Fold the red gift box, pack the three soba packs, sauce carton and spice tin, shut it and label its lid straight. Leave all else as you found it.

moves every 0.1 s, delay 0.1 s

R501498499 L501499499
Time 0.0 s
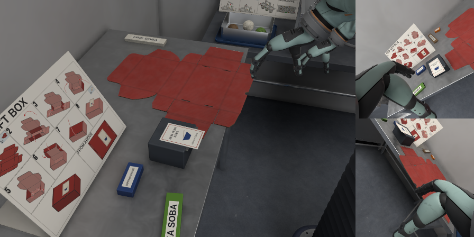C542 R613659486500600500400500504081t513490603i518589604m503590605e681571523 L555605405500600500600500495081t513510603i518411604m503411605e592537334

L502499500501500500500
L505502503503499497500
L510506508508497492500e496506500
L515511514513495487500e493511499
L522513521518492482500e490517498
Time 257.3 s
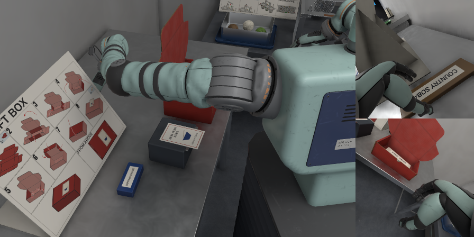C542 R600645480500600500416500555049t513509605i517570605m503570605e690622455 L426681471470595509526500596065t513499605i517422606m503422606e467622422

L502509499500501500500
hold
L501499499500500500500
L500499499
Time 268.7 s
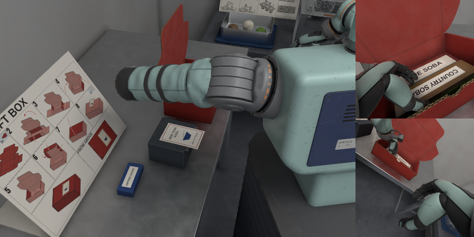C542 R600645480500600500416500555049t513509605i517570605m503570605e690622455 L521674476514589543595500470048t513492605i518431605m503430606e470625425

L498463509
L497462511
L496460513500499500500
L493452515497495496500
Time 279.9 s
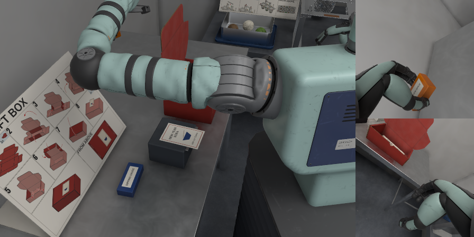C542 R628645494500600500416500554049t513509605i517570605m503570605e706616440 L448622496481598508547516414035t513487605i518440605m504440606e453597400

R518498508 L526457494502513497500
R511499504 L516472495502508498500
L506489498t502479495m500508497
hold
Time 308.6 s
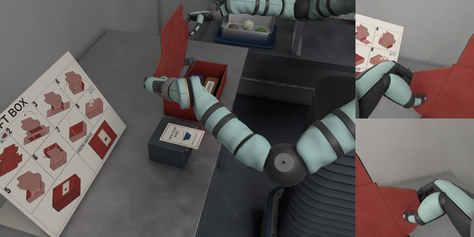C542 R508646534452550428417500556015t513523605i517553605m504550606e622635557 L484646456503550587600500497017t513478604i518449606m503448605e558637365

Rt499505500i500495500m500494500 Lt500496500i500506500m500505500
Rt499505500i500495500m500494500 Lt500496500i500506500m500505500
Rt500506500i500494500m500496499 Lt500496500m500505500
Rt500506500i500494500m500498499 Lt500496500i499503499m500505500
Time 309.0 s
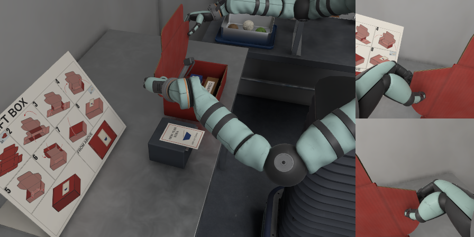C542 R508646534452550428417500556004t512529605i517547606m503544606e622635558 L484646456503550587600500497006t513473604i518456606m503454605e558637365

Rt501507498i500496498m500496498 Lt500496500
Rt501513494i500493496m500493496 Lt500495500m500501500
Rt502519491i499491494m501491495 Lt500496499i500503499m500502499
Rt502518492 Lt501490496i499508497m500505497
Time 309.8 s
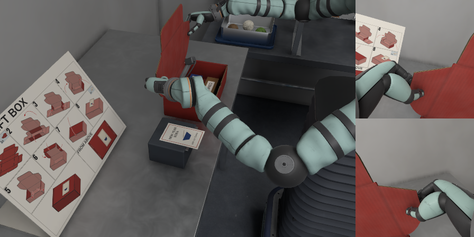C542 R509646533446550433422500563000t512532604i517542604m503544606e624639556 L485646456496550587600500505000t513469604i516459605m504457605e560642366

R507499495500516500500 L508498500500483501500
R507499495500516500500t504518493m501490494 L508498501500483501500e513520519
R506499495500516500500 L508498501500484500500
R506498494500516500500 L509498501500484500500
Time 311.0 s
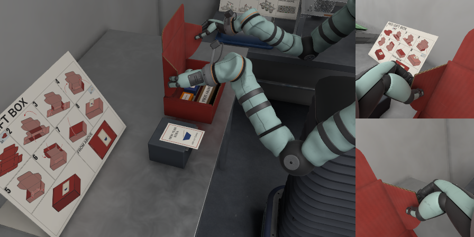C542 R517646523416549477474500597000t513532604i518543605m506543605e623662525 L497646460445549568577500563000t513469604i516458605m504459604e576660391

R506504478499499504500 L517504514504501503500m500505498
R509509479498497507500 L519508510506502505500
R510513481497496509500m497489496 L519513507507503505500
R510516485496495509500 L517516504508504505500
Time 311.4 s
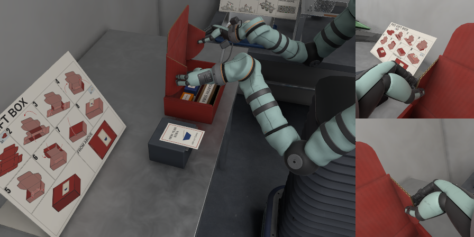C542 R521648518411541479476498597003t515533604i518548606m507548607e630666522 L504648463440542569576501565003t515469603i516453607m504453607e582664390

R510519488496495508500e524506506 L514519501509505505500
R509521491496494508500 L512521499509505505500
R508522493496494507500 L510522498508505504500e517508483
R507522496496494507500 L507521496507505503500e520508486
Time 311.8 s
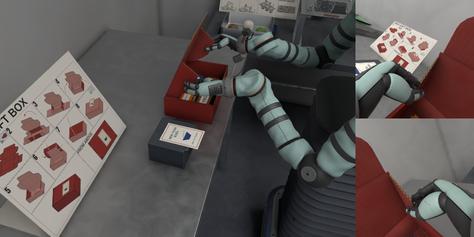C542 R527655516407527475474498596004t513533603i518550607m502550608e641669523 L510655461439527574578501563005t513469603i517452607m504452608e590668382

R505519498496494505500e519503499 L505518496506505503500e518506489
R502512497497495502500 L502511499e509503494
hold
Lt504483494m499512494
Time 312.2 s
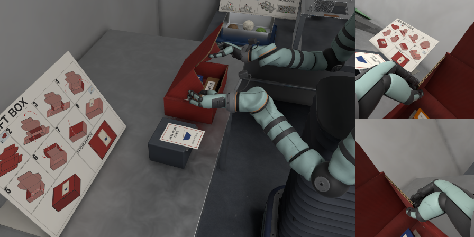C542 R529660515406519472471499596004t512532604i518549606m503550609e646670521 L511660459440519578579501561004t512469603i517454607m504452608e595670380

hold
Rt506526488i498480491m502482491 Lt503489497i500511497m500507497
R499505497t508536477i497472484m502477487 Lt500498500i500502500m502501500
R500507497t508537476i497471484 L500501503t499500500i500499500m502498501
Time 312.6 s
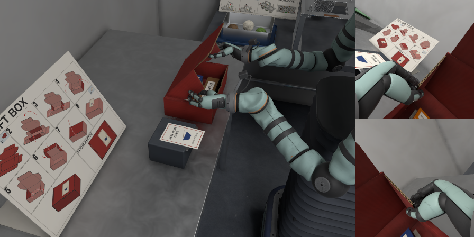C542 R529660516406519472471499596004t512533603i518548606m501549608e646670521 L512660459440520578579501561004t512470604i517453607m502453607e595670380

R501508496499497498500t507536477 Lt499500499i499499499m501498500
R502508496e504502497 Lt500501499i499499499m501497500
R502508496e505502495 Li499498500m501497500
R502508496499496498500e505501498 Lt501507500i500491499m501490499
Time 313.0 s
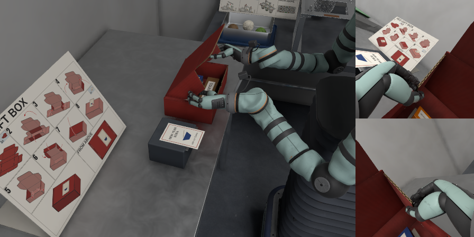C542 R530661515406519473472499596002t515534603i519548606m503550608e648672517 L512661459441520578580500560010t511473604i516450606m504450607e595670380

Ri497471483m501476486 Lt501513500i501486498m500487497
Lt502514500i501487497m499489497
Lt502512500i501493499m499496499
Li501501501m499501501
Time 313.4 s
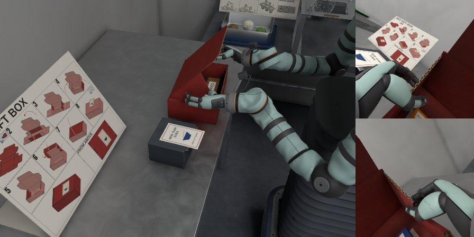C542 R530662515406519473472499596001t516534603i518547606m504548608e648672516 L512661459442520579580500559039t512488604i517436604m504437605e595670379

Lt502509500i501498501m499497501
Ri498473485 L507499496t502514500i500492501m500491500e509503498
L516499489t502516499i500489500m500488500e522506495
L518498478t502512499e530507489
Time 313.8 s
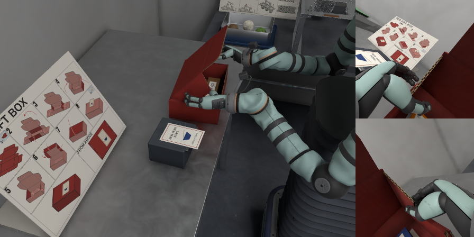C542 R530662515406519472472499596000t516534603i518546606m504547608e648672516 L514661458442520579580500559056t513500604i518432606m503432606e600671378

L515497468500501500500e529505481
Rt503535478i498475485m501480488 L508488466496503500500t501501500e511499471
L502476472490505501500t499494501e488491466
L498468482486507502500t500490502e473485468
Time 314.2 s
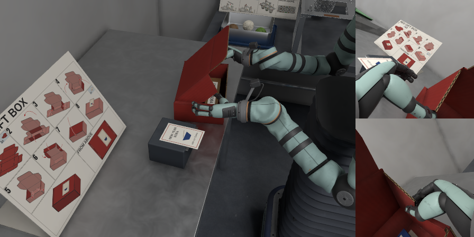C542 R530662515406519472471499596000t516534603i518545605m503546607e648672517 L519658445444524580582503557070t513509603i518426605m503426606e604670367

L497466490485509502500t500491501e465482475
L497465494484509502500t500493501e463480480
L497465495484509502500t500495500e463477483
L497465495484509502500t500496500e463474485
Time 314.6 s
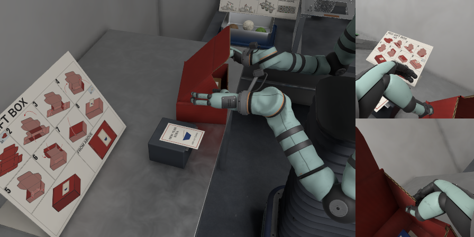C542 R530663515406519471471499596000t515534603i518545605m503546607e648672517 L518644441453541578588517544060t513499604i518426605m504426606e589662357

L497465495484509501500e463472487
L496467498484509501500e463470492
L495470503484509502500e464469496
L494475508484509502500
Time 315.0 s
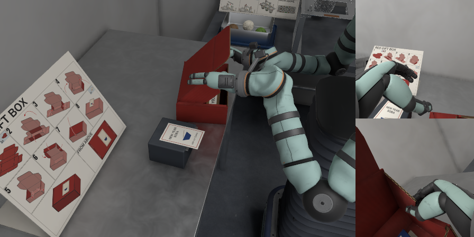C542 R530663515406519471471499596000t515534603i518545605m503546607e648672517 L516630439462558572593528526057t513496604i518426605m504426606e573649353

L492478513484509501500
L491480516485509501500
L491481518485509502500
L491482519484509502500
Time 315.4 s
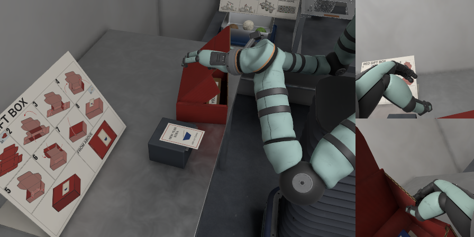C542 R530663515406519471471499596000t515534603i518545605m503546607e649672517 L513622445470573561594534505057t513496604i518426605m504426606e559636358

L490482520484509502500
L491483521485509502500
Rt503535477i498476486 L493485522485508502500
L497488526485508502500
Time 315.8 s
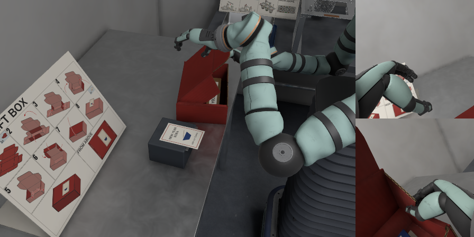C542 R530663515406519471471499596000t515534603i518545605m503546607e649672517 L508615453475586545592535484057t513496604i518426605m504426606e550624368

L501491530484509502500
L506496536484509502500
L511501541485509502500
L513509542486508501500
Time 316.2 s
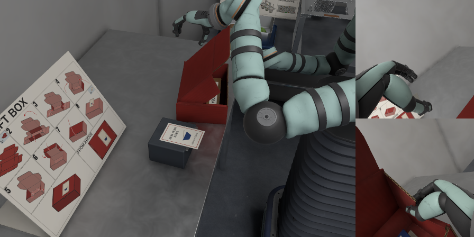C542 R530663515406519471471499596000t515534603i518545605m503546607e649672517 L509614467477594526588531464057t513496604i518426605m504426606e544614384

L513516538487507501500
L510513525492505501500
L505505510
hold
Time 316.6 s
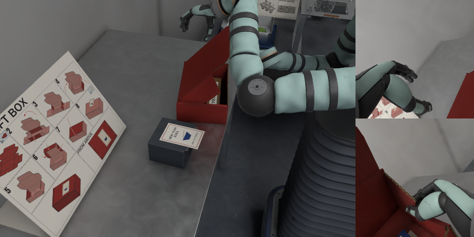C542 R530663515406519471471499596000t515534603i518545605m503546607e649672517 L514619480478597513584525452057t513496604i518426605m504426606e544613395

hold
hold
L511501514500496501500
L523504530500491501500
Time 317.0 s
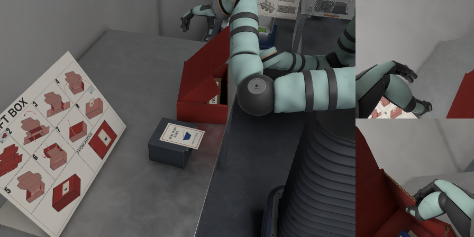C542 R530663515406519471471499596000t515534603i518545605m503546607e649672517 L514619481478597513584526453057t513496604i518426605m503426606e545613398

L528504536500490500500
L527504535500490500500
L525506528500492500500
L524508520500494500500e512500527
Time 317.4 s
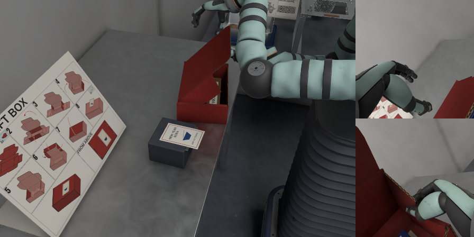C542 R530663515406519471470499596000t515534603i518545605m503546607e649672517 L525622496476597509590526465057t513496604i518426605m504426606e550613415

L520511510500496500500
L516513501499498498500
L514515497499499496500e501504500
L513517497499499495500e498498498
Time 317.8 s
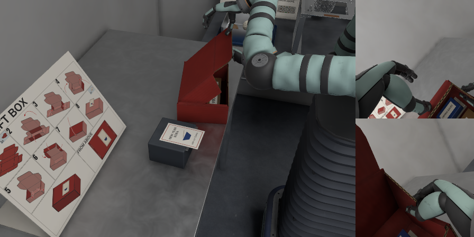C542 R530663515406520471470499596000t514534603i518545605m503546607e649672517 L533627500477597507592524470055t513493604i518426605m504426606e552614419

L509519498498498494500e500502499
L506520498498498494500t499504500e502507501
L502521498498497493500
Rt504535477i498477487 L499521498498497493500t499505500
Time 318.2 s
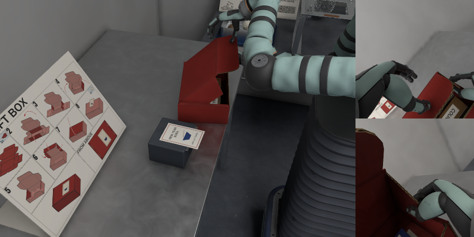C542 R530664515406520471470500595000t513534603i518545605m503546607e649672517 L537636499486599504595515472054t513493604i518426605m504426606e553616420

L499514498
Lt499505500
Lt499505500
hold
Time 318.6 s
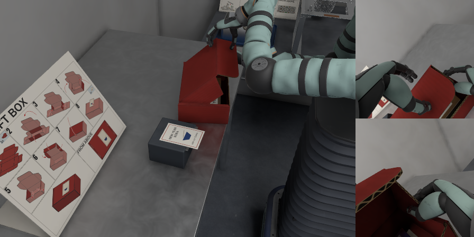C542 R530664515406520471470500595000t513534603i518545605m503546607e649672517 L536640499491600503596509474057t513495604i518426605m504426606e553617420

L500501498500500500500
L495506499500498497500
L490511500499496495500t499501500
L485511500498496494500t500498501
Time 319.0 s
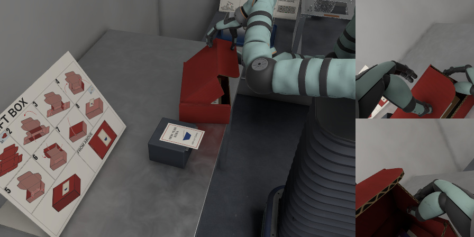C542 R530664514407520471470500595000t513534603i518545605m503546607e649672517 L535642499495600502597506476062t512500604i518426605m504426606e554618421

L483510500499497493500t500495501
L482510499499497493500t501492501
Rt505536476m502481489 L484510499498497493500t501488501
L489506499499498496500t501486501
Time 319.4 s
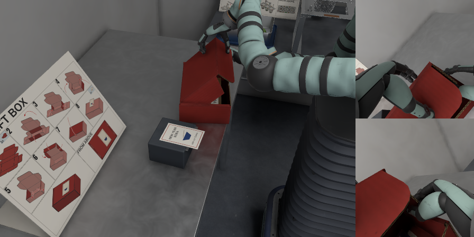C542 R530663515406520471470500595000t514534603i518545605m503546607e648672517 L529647500506600499598494482067t512505604i518426605m504426606e555616423

L495501498t501484501
Lt501484501
Lt500484500
Lt500488500i500506500m500503499
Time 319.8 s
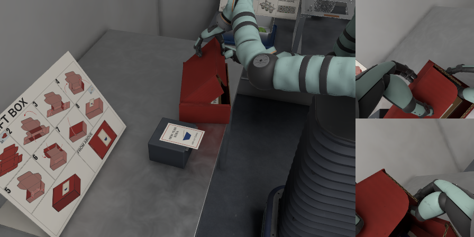C542 R530663515406520471470499595000t514535603i518545605m502546607e648672517 L527648500509600498598491483061t513500604i518426605m504426606e555617423

Lt501481500i500512500m500506499
Lt501478499i499515499m500507499
R500498499500500500500 Lt501485500i499509500m500503500
R500498499 Lt500491499i500507499m500503500
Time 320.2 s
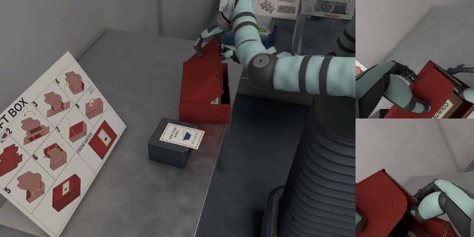C542 R530663515406520471470499595000t514534603i518545605m502546607e648672517 L527648500508600498598492483047t513491605i518432605m504431605e555617423

R501499499 Lt500498500i500504500m500501501
Lm500501500
Rt503530482i498482491m502485492 Lt500497500i500503500
Rt501513495i499493497m501494497 Lt500497500i500501500
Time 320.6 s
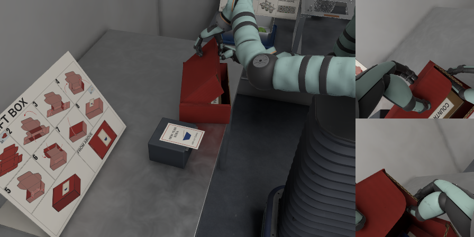C542 R529663515406520472471499596000t514534603i518545605m502546607e648672517 L527648500508600498598492483050t513494605i518431605m503431605e555616423

Rt500499500i500501500m499500500 Lt500498500i500500499m500499500
Rt500499500m499501500 Lt500498500i500499500
Rt500498500i500501500m500501500 Lt500498500m500499500
Ri500502499m500502499
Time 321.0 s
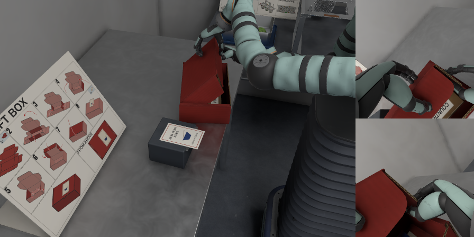C542 R530663515406520471470499595003t514532604i518547606m502547608e648672517 L527648500508600498598492483054t513496605i518430605m503430605e555616423

Rt499495500i500504500m500505499 Lt499498500
Rt499488500i500510499m501512498 Lt500491500i500505500m500502500
Rt499489501i500510500 Lt500484499i500509499m500505499
Rt499493501m501507499 Lt500477498i500512498m500507499
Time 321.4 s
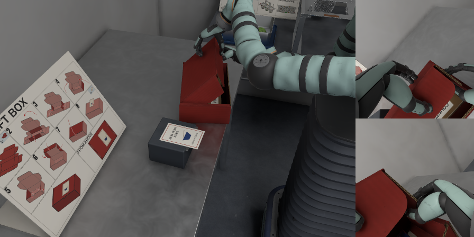C542 R530663515406520471470499595018t513525604i518554605m503555606e648672517 L527648500508600498598491483054t513497604i518430605m503431605e555616423

Rm500502500 Lt500485499i500508499m500505499
Lt500493500i500505500m500503500
Rm500499500 Lt500498500i500504500
Li500503500
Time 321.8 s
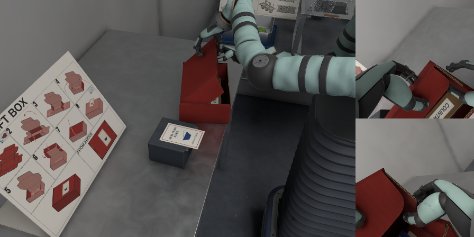C542 R529663515406520471470500595027t513520605i518559605m503559606e648672517 L527648500508600498598492483045t513490605i518432605m503432605e555616423

Lt500498500i500503500m500502500
Lt500498500i500502500
Lt500498500m500501500
Lt500498500i500501500
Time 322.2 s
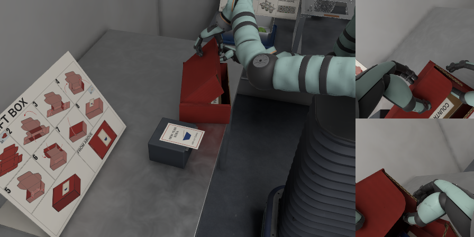C542 R530663515406520471470500595026t513520605i518559605m503559605e648672517 L527648500508600498598492483050t513494605i518432605m503432605e555616423

R504499500
R514501502500499500500 Lt500497500i500501500
R523501507
R526500516 Li500501500
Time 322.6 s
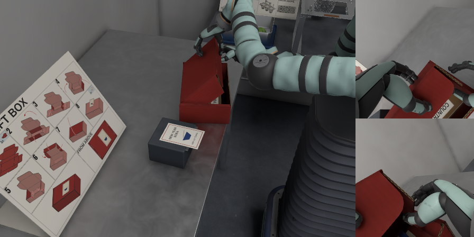C542 R534664516407520470469500595026t513520605i518559605m503559605e654672519 L527648500508600498598492483052t514496604i518431605m503432605e555616423

R523497525500498499500e523490528 Lt499497500
R515492530502494495500e514480549
R506487530504490493500e504470561
R499484526506488491500 L500500499
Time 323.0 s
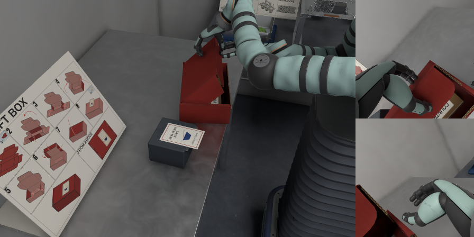C542 R542662527410525464463499593026t513520605i518559605m503559605e661664537 L527648500508600498598492483053t513497604i518431605m503431605e555616423

R495483520506487491500
R494483517506486490500
R494483517506486490500
R494483517506487490500
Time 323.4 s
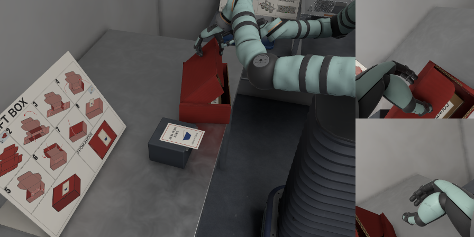C542 R540656536423540451445498584026t513520605i518559605m503559605e656642561 L527648500508600498598492483053t513497604i518431605m503432605e555616423

R493483517506487490500
R493483516506486490500
R495485516505488492500
R498490510503494495500
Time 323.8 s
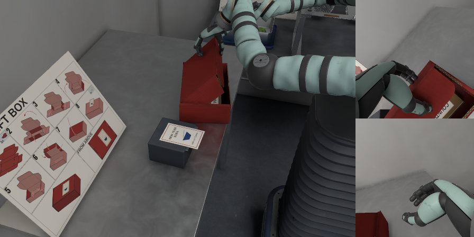C542 R537650543441555441430500571026t513520605i518559605m503559605e650615573 L527648500508600498598492483053t513497604i518431605m503432605e555616423

hold
R501498499
hold
L502501498500500502500
